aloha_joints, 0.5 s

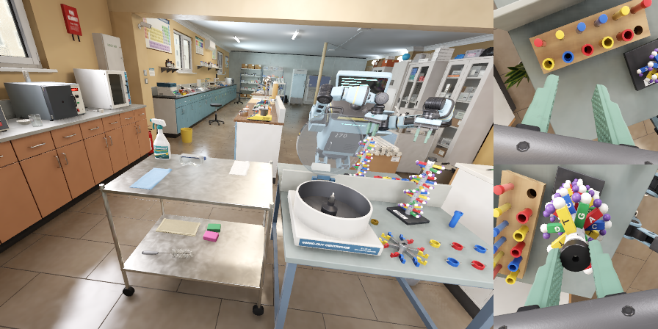R joints 159 10 -102 88 -52 87 131, 449 14 332, -1 1 -100, -84 -55 0, 28. L joints 144 50 -86 99 -77 95 20, 536 249 334, 21 -13 -97, -52 -85 0, 36. Torso joints 346. Base. Camera 1801 -595 618, -91 -10 -40, -14 99 6
[2.512, 0.871, -1.503, 1.723, -1.339, 1.651, 0.348, 0.33, 2.770, 0.168, -1.772, 1.540, -0.915, 1.519, 2.282, 0.26, 0.346, 0.000, 0.000, 0.000]

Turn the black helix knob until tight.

[2.512, 0.871, -1.503, 1.724, -1.339, 1.651, 0.348, 0.33, 2.800, 0.164, -1.809, 1.543, -0.885, 1.490, 2.507, 0.35, 0.346, 0.000, 0.000, 0.000]
